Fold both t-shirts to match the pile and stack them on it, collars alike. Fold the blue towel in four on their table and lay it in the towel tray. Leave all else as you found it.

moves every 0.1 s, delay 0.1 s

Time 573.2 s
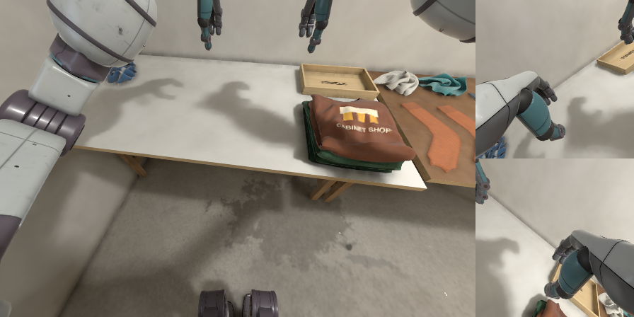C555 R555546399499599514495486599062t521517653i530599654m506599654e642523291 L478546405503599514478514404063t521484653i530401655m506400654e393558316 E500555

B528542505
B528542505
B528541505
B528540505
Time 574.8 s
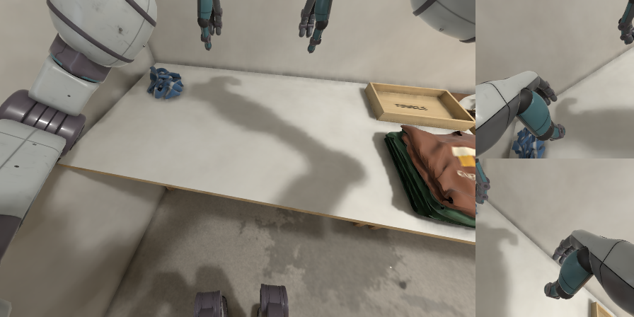C555 R555546399499599514495486599062t521517653i530599654m506599654e641523292 L478546405503599514478514404063t521484653i530401655m506400654e392558317 E500555

B512519502
B511516501
B509513501
B508511501
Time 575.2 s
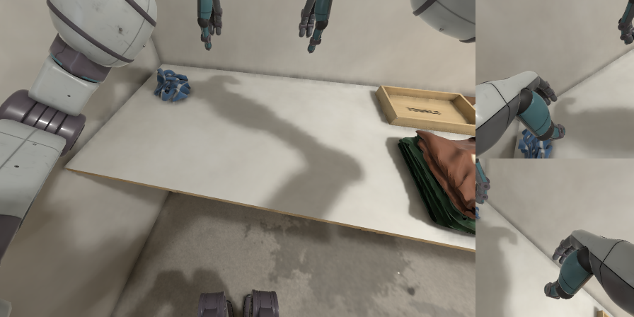C555 R555546399499599514495486599062t521517653i530599654m506599654e642523292 L478546405503599514478514404063t521484653i530401655m506400654e392558316 E500555

B506509501
B504506501
B502503501
hold
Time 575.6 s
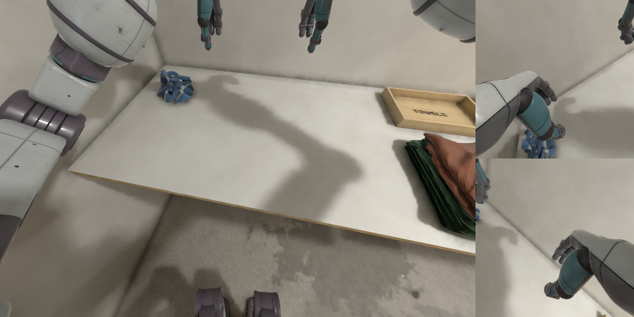C555 R555546399499599514495486599062t521517653i530599654m506599654e642523291 L478546405503599514478514404063t521484653i530401655m506400654e393558316 E500555

hold
hold
hold
hold
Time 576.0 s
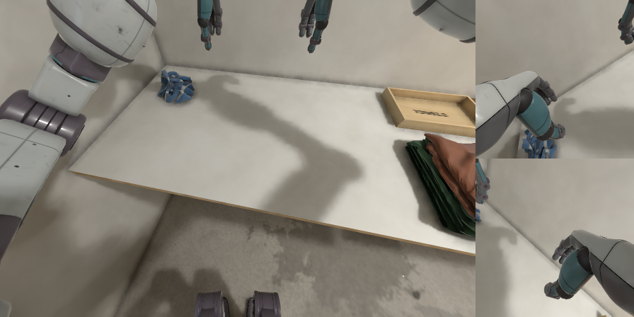C555 R555546399499599514495486599062t521517653i530599654m506599654e642523291 L478546405503599514478514404063t521484653i530401655m506400654e392558316 E500555

E504496
E519481
E537463
E544456
